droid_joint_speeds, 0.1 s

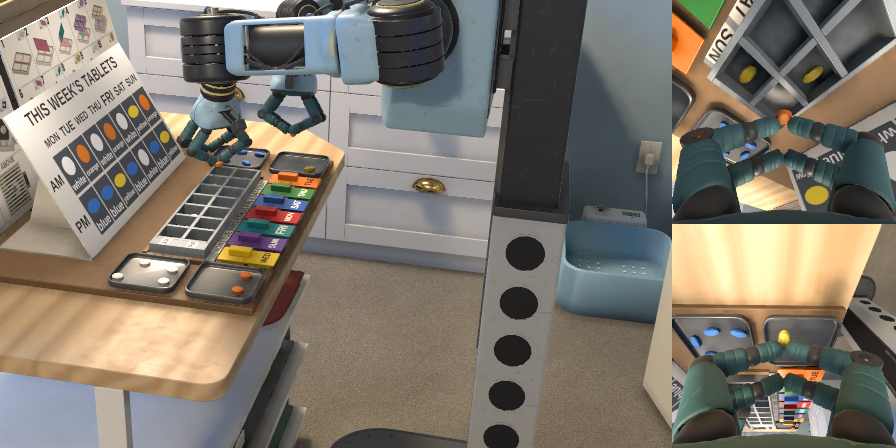R joints 55 84 -78 129 -96 64 41, 336 -249 841, -1 27 -96, -100 -4 0, 1, tips 19 -8 110, 19 9 110, -19 7 109, -19 -8 108. L joints 81 -7 -104 71 -101 67 127, 450 -135 825, 13 -13 -98, 70 72 0, 5, tips 19 10 110, 19 -11 110, -19 -7 108, -19 7 108. Torso joints 683. Base. Camera -84 1421 1492, 17 -88 -43, -98 -21 3

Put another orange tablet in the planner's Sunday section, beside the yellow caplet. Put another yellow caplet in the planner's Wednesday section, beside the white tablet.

[0.00, 0.00, 0.00, 0.00, 0.00, 0.00, 0.00, 1.00, 0.000, 0.000, 0.000, 0.000, 0.000, 0.000, 0.000, 0.000, 0.000, 0.000, 0.000, 0.000, 0.00, 0.00, 0.00, 0.00, 0.00, 0.00, 0.00, 1.00, 0.000, 0.000, 0.000, 0.000, 0.000, 0.000, 0.000, 0.000, 0.000, 0.000, 0.000, 0.000, 0.000, 0.000, 0.000, 0.00]
